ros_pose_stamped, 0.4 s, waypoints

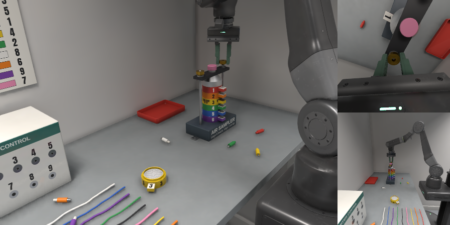R 526 -263 1054, 0 -1 -100, 87 49 0, 26. Base. Camera -73 635 1323, 65 -65 -40, -72 -69 -5
pose: {position: {x: 0.5262, y: -0.2633, z: 1.0542}, orientation: {x: 0.507, y: 0.862, z: -0.003, w: 0.002}}
gripper: {position: 0.0262}
base: {forward: 0.0000, left: 0.0000, turn_left: 0.000}

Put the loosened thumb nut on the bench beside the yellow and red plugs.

pose: {position: {x: 0.5262, y: -0.2633, z: 1.0542}, orientation: {x: 0.301, y: 0.954, z: -0.002, w: 0.001}}
gripper: {position: 0.0005}
base: {forward: -0.0005, left: 0.0002, turn_left: 0.000}
